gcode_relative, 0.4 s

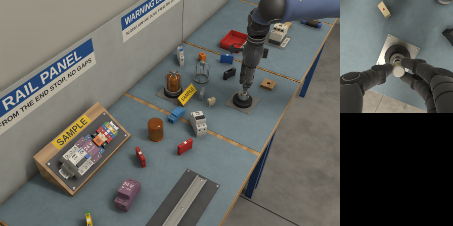R 742 -110 102, 0 1 -100, 74 -68 -1, 12, tips 0 -17 176, 15 17 178, -15 18 177. Base. Camera 53 638 903, 61 -37 -70, -51 -86 0

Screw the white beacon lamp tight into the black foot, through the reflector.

G91 G1 X-1.0 Y0.7 Z-2.5 A0.0 B0.0 C0.0 S0.0
